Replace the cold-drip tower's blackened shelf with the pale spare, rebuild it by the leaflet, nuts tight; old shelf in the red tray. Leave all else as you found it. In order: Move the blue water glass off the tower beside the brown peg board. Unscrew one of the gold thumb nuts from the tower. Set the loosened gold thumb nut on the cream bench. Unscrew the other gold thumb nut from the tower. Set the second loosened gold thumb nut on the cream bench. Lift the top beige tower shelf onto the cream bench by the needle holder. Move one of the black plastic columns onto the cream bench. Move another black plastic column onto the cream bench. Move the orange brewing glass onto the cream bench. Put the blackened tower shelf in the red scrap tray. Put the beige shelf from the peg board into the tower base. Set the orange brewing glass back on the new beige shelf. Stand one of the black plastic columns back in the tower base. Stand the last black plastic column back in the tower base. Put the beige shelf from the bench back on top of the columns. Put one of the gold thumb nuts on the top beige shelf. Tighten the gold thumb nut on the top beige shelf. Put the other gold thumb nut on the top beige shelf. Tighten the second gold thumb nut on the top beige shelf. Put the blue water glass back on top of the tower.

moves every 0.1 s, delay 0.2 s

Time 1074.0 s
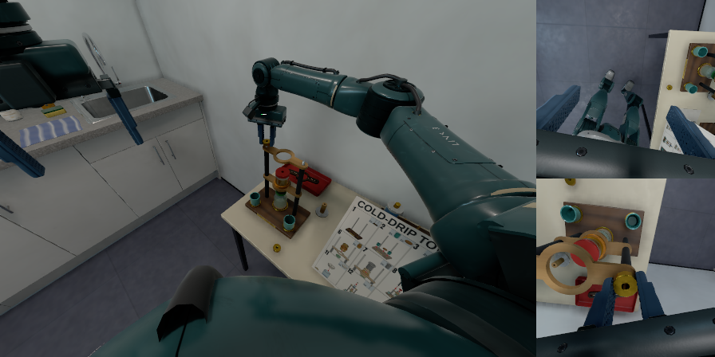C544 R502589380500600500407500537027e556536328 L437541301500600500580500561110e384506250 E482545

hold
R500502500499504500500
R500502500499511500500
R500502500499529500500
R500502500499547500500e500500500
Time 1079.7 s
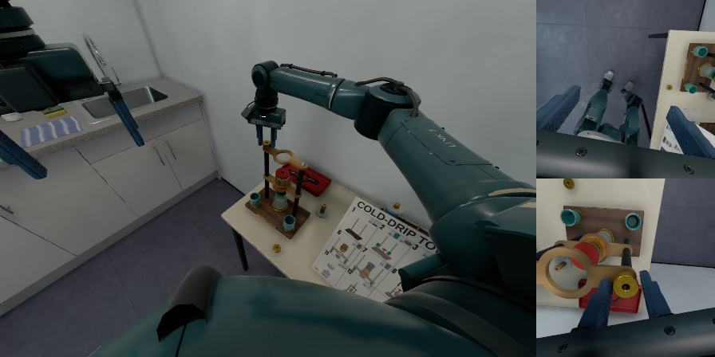C544 R502590379500600499407500538036e556537328 L437542301500600500580500561110e384507250 E482545

hold
hold
R500500500500504500464
R500500500500511500500
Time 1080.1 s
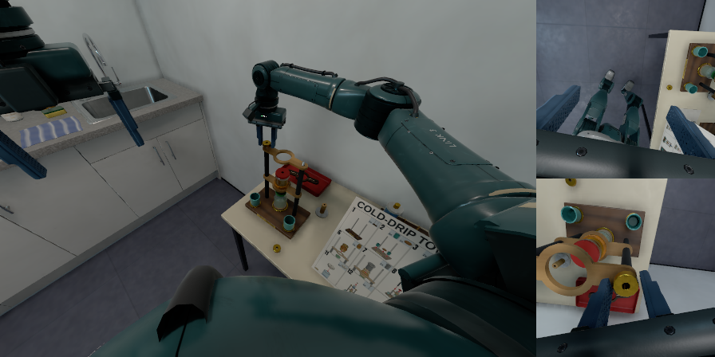C544 R502590379500600499407500537036e555537328 L437542301500600500580500561110e384507250 E482545

R500500500500529500500
R500501500500546500500e502497499
R500501500500554499500
R500501500500556499500
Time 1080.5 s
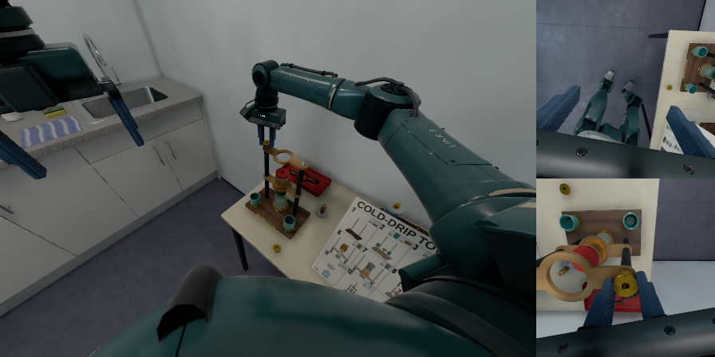C544 R502590379499600499423500564027e556537328 L437542301500600500580500561110e384507250 E482545

R500501500500556499500
R500501500500556499500e499497500
R500501500500557499500
R500501500500557499500
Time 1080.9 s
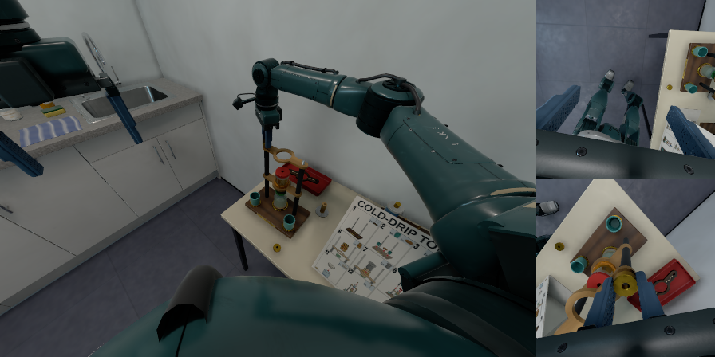C544 R502589379500600500494500600027e556536328 L437541301500600500580500561110e384506251 E482545

R500501500500556500500
R500501501500557500500
R500501501499557499500e498497499
R500501501499557499500
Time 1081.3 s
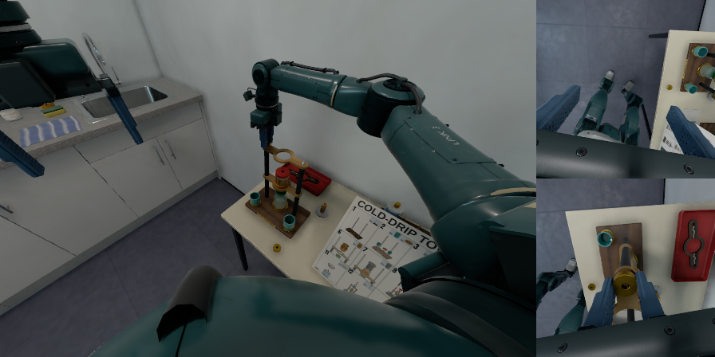C544 R502589379499600500570500571027e556536328 L437541301500600500580500561110e384506251 E482545

R500501501500556499500
R500501501500556500500
R501501501500556500500e501497500
R501501501500557499500
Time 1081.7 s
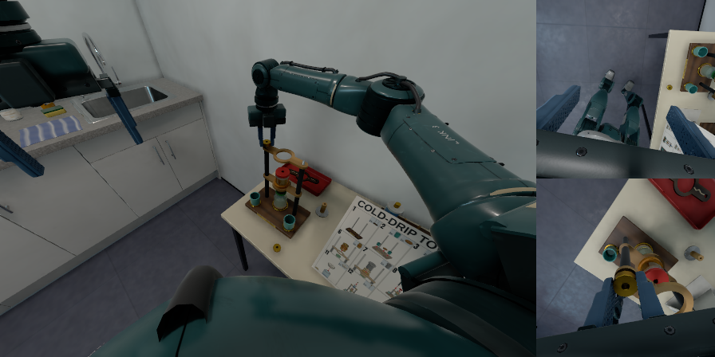C544 R502589379500600500600500495027e556536328 L437541301500600500580500561110e384506251 E482545

R501501501500557499500
R501501501500556499500
R501501501500557499500
R501501501499557499500e499496499
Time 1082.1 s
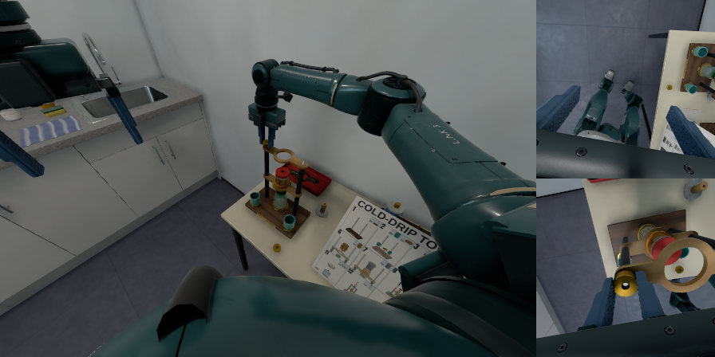C544 R502589379499600500563500423027e556535328 L437541301500600500580500561110e384506251 E482545

R501501501499557499500
R501501500499553499500
R501500500499533499500
hold
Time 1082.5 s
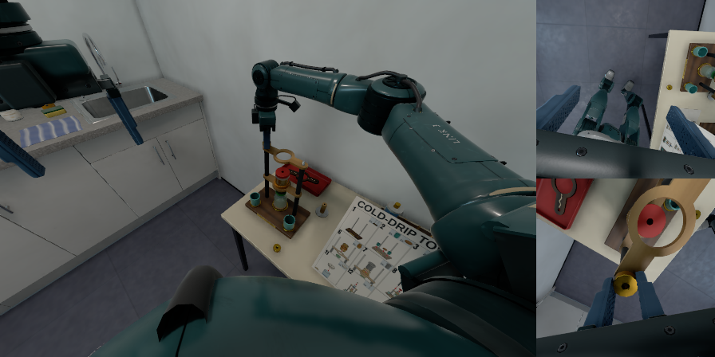C544 R502589380499600500485500401027e556535328 L437542301500600501580500561110e384506251 E482545

hold
hold
R501500500500496500510
R501500500500489500509
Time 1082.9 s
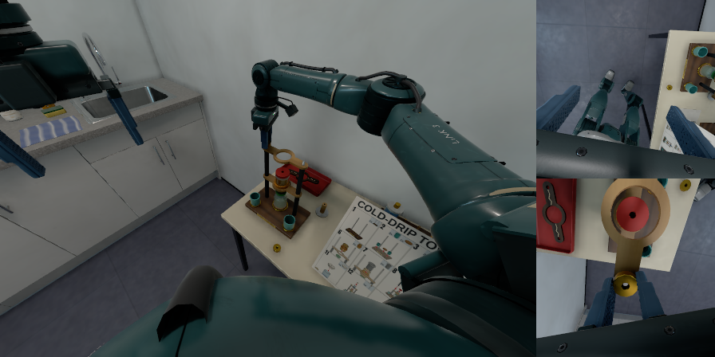C544 R502589379500600500466500406027e556535328 L437542301500600500580500561110e384506250 E482545

R501500500499471500500
R500500500499454500500
R499500500500446500500e500499499
R499500500500444501500
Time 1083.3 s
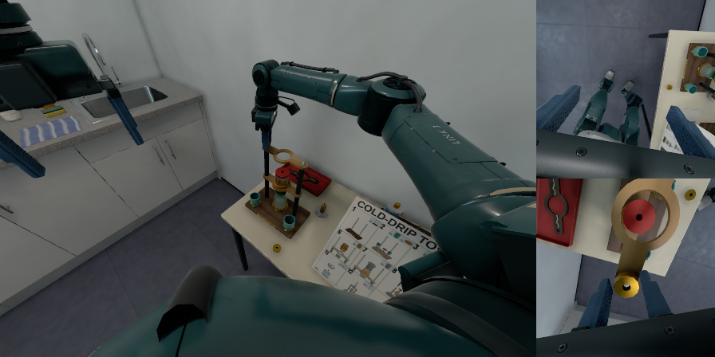C544 R502589379500600499496499400036e555536328 L437542301500600500580500561110e384506250 E482545

R500500500500442501500
R500501500500443500500
R500500500500444500500e500497499
R500500500500443500500
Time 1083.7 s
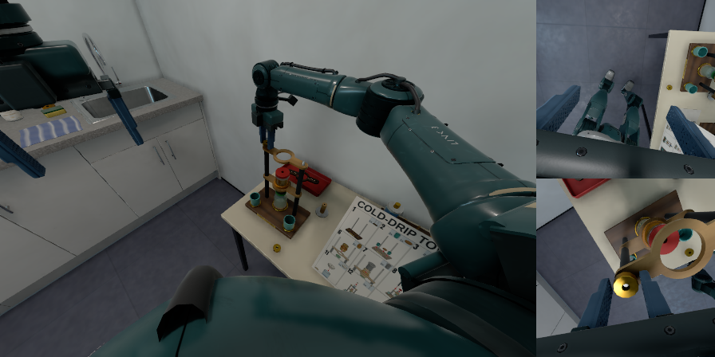C544 R502590379499600499571500429036e555536328 L437542301500600500580500561110e384506250 E482545

R500499500500444501500
R500500500500444501500
R500500500500443501500
R500500500500443500500e499500500
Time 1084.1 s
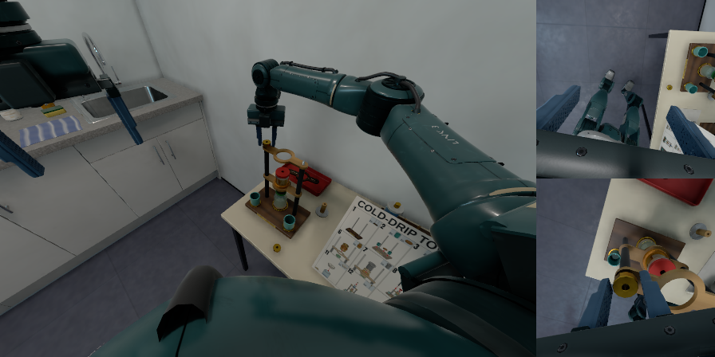C544 R502589379500600499600501505036e555536328 L437541301500600500580500561110e384506250 E482545

R500500500500443500500
R500500500501444500500
R500501500500444500500e500499499
R500500500500443500500
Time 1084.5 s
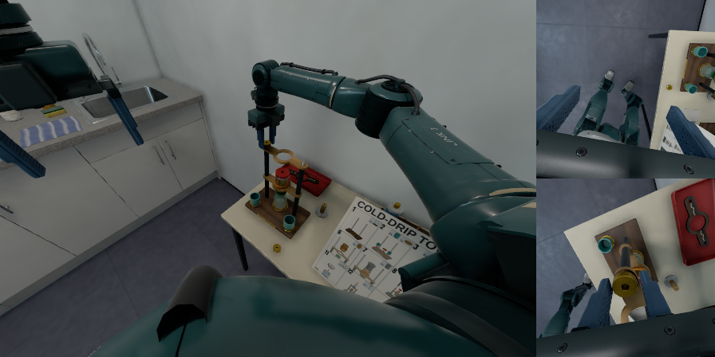C544 R502590380500600499563501578036e555537328 L437542301500600500580500561110e384506250 E482545

R500499500500444501500
R500499500500444501500
R500501500500444500500e499499500
R500501500500444500500
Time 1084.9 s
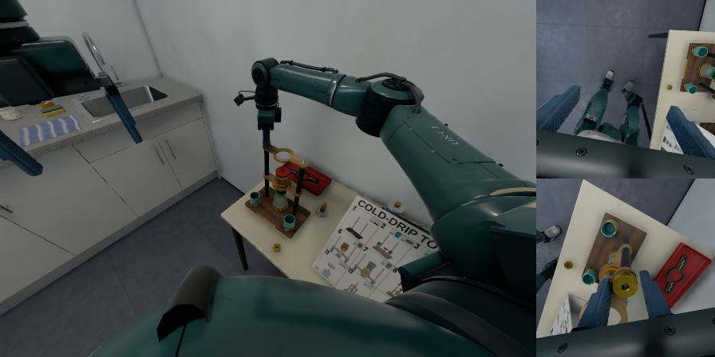C544 R502589379499600499484501599036e556536328 L437541301500600500580500561110e385506250 E482545

R500500500500443501500
R500500500500447501500
R500500500501467500500e501499500
R500500500501488500500
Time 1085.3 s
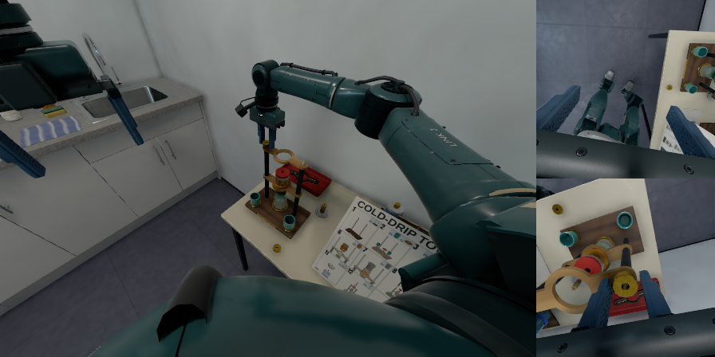C544 R502590379499600499416500555036e555537328 L437542301500600500580500561110e384506250 E482545

R500499500500498500500
hold
hold
R500500500500504500464
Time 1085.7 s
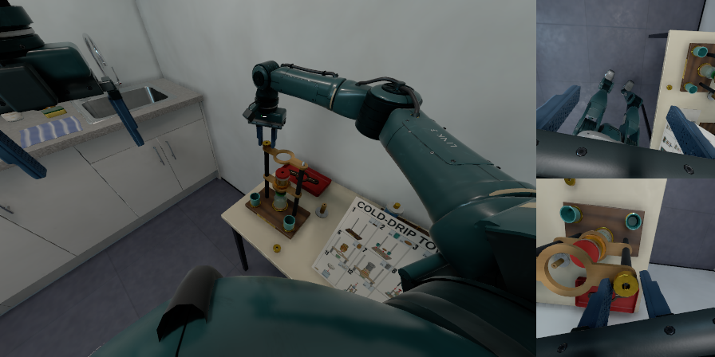C544 R502590379500600499407500537036e555537328 L437542301500600500580500561110e384507250 E482545

R500500500500511500500
R500500500500529500500
R500501500500546500500e499498501
R500501500500555499500
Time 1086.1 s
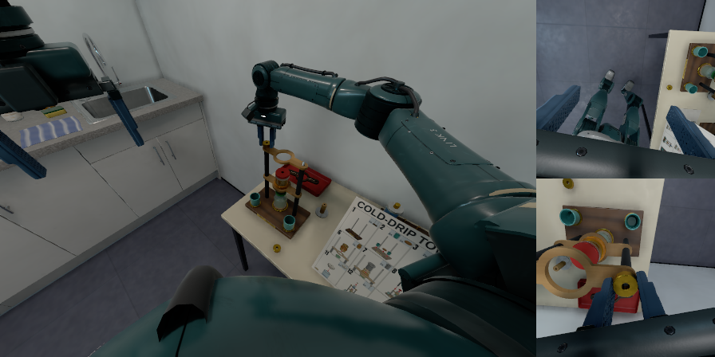C544 R502590379499600500412500548027e556538328 L437542301500600500580500561110e384507250 E482545

R500501500500557499500
R500501500500557500500
R500501500499556499500e499498499
R500501500499556499500
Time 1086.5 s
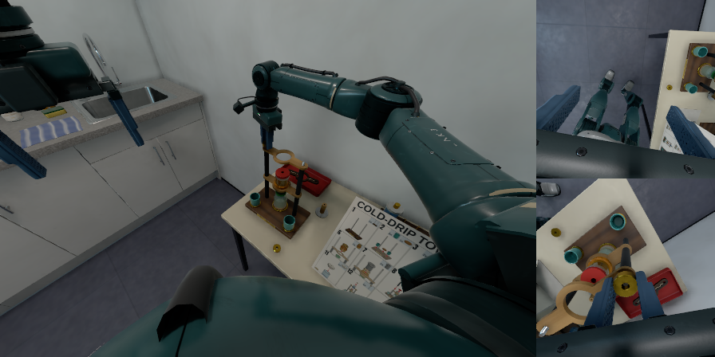C544 R502590379499600500474500597027e556538328 L437542301500600500580500561110e384506250 E482545

R500501500500556500500
R500501500500556500500e499498501
R500501500499557499500
R500501501499557500500
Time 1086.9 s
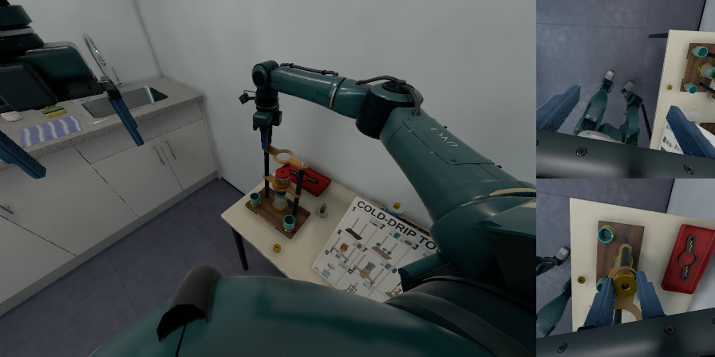C544 R502590379499600500554500584027e556536328 L437542301500600500580500561110e384507250 E482545

R500501501499556500500
R500501501500557499500e500499499
R500501501500557499500
R501501501500557500500
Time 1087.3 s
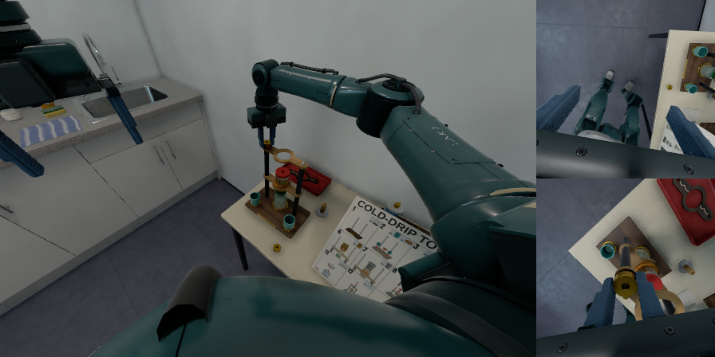C544 R502589379500600500599501516027e556536328 L437541301500600500580500561110e384506251 E482545

R501501501500557499500e499498500
R501501501499557499500
R501501501499557499500
R501501501500557499500e499498500
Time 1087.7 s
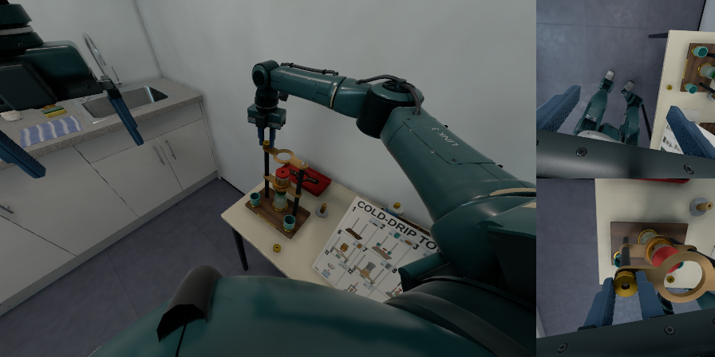C544 R502590379499600500578500437027e556536328 L437542301500600500580500561110e384506251 E482545

R501501500500556499500
R501501500499556499500
R501501500499553499500e498497500
R501501500499533499500
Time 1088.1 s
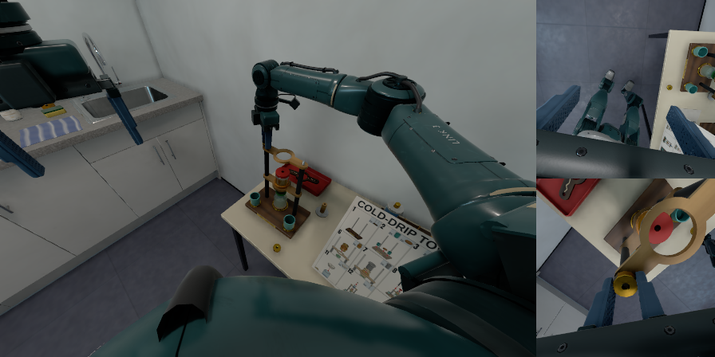C544 R502589379499600500506500400027e556535328 L437541301500600500580500561110e384506250 E482545

R501500500499513499500
hold
hold
R501500500500496500510
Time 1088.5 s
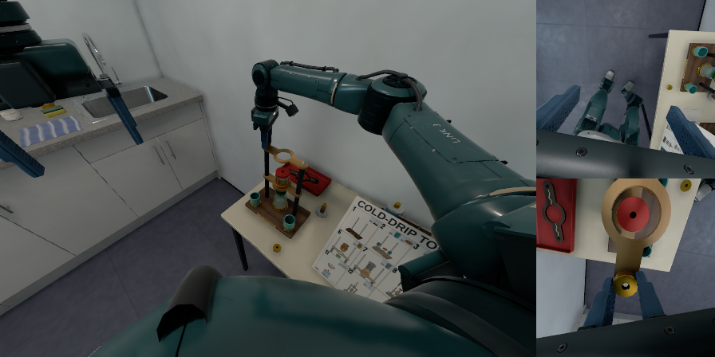C544 R502589379500600500466500406027e556534327 L437541301500600500580500561110e385506250 E482545

R501500500500489500509
R500500500499471500500
R499500500500453500500
R499500500500445500500
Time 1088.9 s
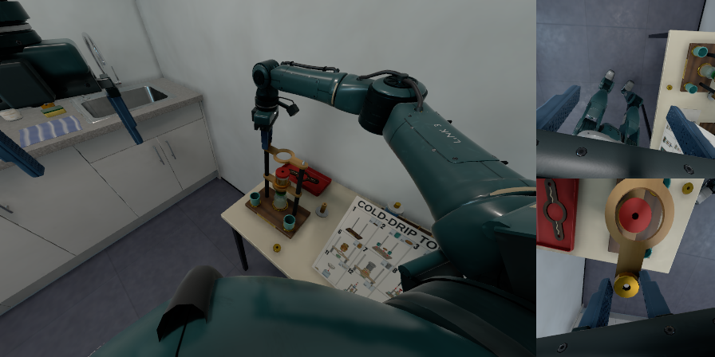C544 R502589379500600500478500403036e555535327 L437541301500600500580500561110e384506250 E482545

R501500500500444500500e500500500
R500500500500444501500
R500500500500443501500
R500500500500443500500e499499500
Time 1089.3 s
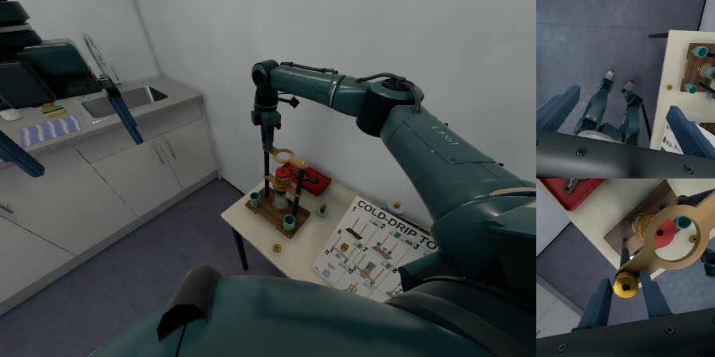C544 R502590379500600500554500416036e556536328 L437542301500600500580500561110e384506250 E482545

R500500500500443500500
R499500500500443501500
R500500500500443501500
R500500500500443500500e499500500
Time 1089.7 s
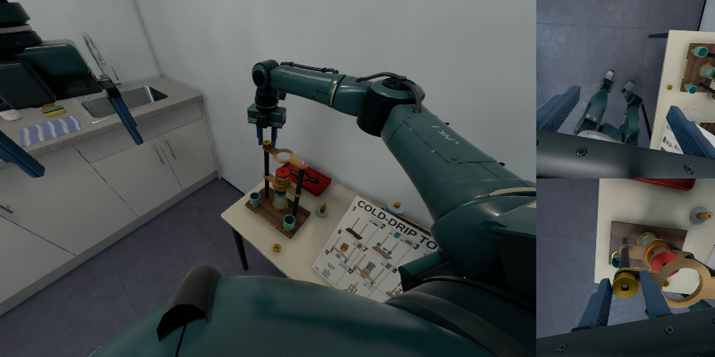C544 R502589379500600499599500484036e556536328 L437541301500600500580500561110e384506250 E482545

R500500500500444500500
R500500500500444500500
R500501500500444500500e500499499
R500500500500443501500
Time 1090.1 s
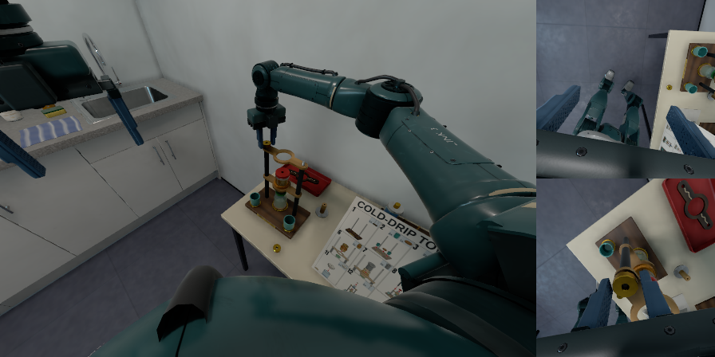C544 R502590379500600499578501563036e555537328 L437542301500600500580500561110e384506250 E482545

R500499500500444501500
R500499500501443501500
R500501500501443500500e502499499
R500501500500444500500
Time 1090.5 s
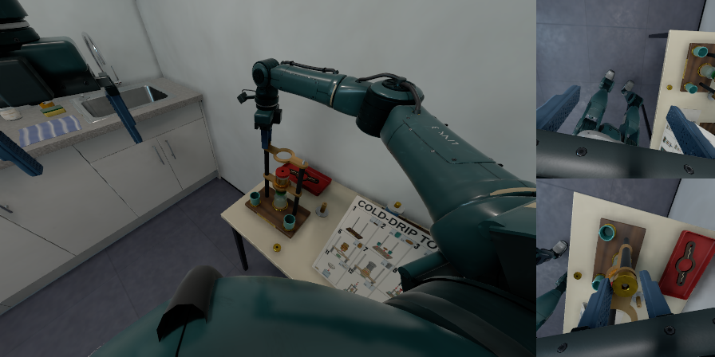C544 R502589379499600499505501600036e556536328 L437541301500600500580500561110e385506250 E482545

R500500500500444500500
R500500500500444500500
R500500500500447500500e499499500
R500500500500467500500
